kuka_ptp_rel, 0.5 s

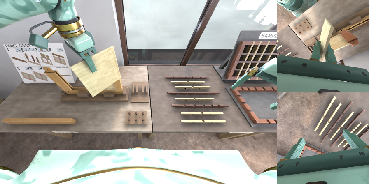R joints 133 94 -112 127 -130 132 -148, 307 -420 328, 0 0 -100, 71 71 0, 110. L joints 106 45 -82 113 149 -126 72, 406 182 371, -2 -1 -100, 69 72 -2, 15. Torso joints 385. Base. Head 0 55. Camera 122 0 611, 57 0 -82, 0 -100 0

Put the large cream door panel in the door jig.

L: PTP_REL {A1 10.68, A2 11.25, A3 -5.09, A4 -7.68, A5 10.93, A6 -10.63, A7 -25.99}
L: GRIP(0.0)
